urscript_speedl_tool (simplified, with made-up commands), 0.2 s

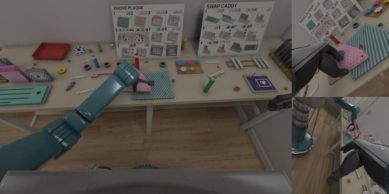R 490 398 195, 0 100 0, -94 0 34, 96, tips 15 -12 123, 21 106 124, 4 106 125. L -55 524 407, -1 100 -1, 5 -1 -100, 36, tips 14 -22 124, 20 -71 125, 5 -74 126. Base. Head 0 57. Camera 1388, 0 84 54, 100 0 0

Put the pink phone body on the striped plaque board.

right: speedl(in_tool([0.000, 0.000, 0.000, 0.00, 0.00, 0.00]), a=5)
right: rq_move(0)
right: set_thumb([0.000, 0.000, 0.000])
right: set_index([0.000, 0.000, 0.000])
right: set_middle([0.000, 0.000, 0.000])
left: speedl(in_tool([0.241, -0.010, 0.007, 0.00, 0.00, 0.00]), a=5)
left: rq_move(199)
left: set_thumb([0.000, 0.000, 0.000])
left: set_index([0.000, 0.000, 0.000])
left: set_middle([0.000, 0.000, 0.000])
set_base([0.000, 0.000, 0.00])
set_head([0.00, 0.00])
